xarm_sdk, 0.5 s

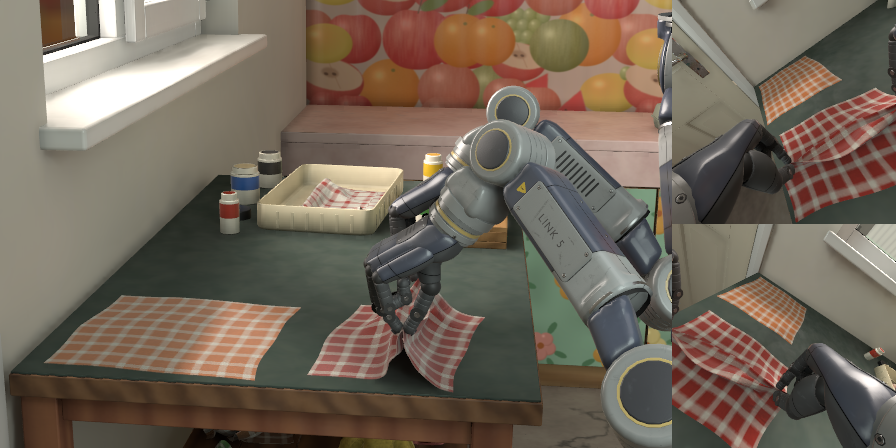R 442 -87 842, 0 13 -99, 100 -3 0, 0, tips 15 35 124, 17 50 125, 6 44 67, -10 42 59, -22 41 54. L 448 113 843, 0 -13 -99, -100 3 0, 0, tips 16 -38 123, 17 -52 124, 7 -45 63, -10 -43 56, -22 -42 51. Base. Camera 370 1291 1278, 12 -96 -26, -99 -13 0
right.set_servo_cartesian([441.6, -87.4, 842.3, -180.0, -7.4, 88.4])
right.set_gripper_position(0)
right.move_thumb(15.1, 34.7, 123.8)
right.move_index(16.9, 49.7, 124.8)
right.move_middle(6.4, 43.9, 67.0)
right.move_ring(-10.1, 41.8, 59.2)
right.move_little(-21.9, 41.0, 53.7)
left.set_servo_cartesian([447.7, 113.1, 843.4, -179.8, -7.4, -91.9])
left.set_gripper_position(0)
left.move_thumb(16.4, -38.0, 123.3)
left.move_index(16.7, -52.0, 124.1)
left.move_middle(6.6, -44.8, 62.7)
left.move_ring(-10.0, -43.2, 55.9)
left.move_little(-22.0, -42.0, 50.7)
base.move(0.0, 0.0, 0.0)

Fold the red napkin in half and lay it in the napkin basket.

right.set_servo_cartesian([441.4, -86.6, 831.4, -180.0, -7.4, 88.4])
right.move_thumb(15.1, 38.0, 123.1)
right.move_index(17.1, 47.5, 124.0)
right.move_middle(6.5, 43.7, 66.2)
right.move_ring(-10.2, 41.9, 59.1)
right.move_little(-21.5, 41.0, 53.7)
left.set_servo_cartesian([447.9, 112.9, 832.9, -179.8, -7.4, -91.9])
left.move_thumb(15.5, -44.7, 121.1)
left.move_index(17.7, -45.3, 121.9)
left.move_middle(6.5, -44.3, 63.1)
left.move_ring(-10.2, -43.1, 55.6)
left.move_little(-21.3, -41.3, 51.2)
base.move(0.0, -0.2, 0.0)
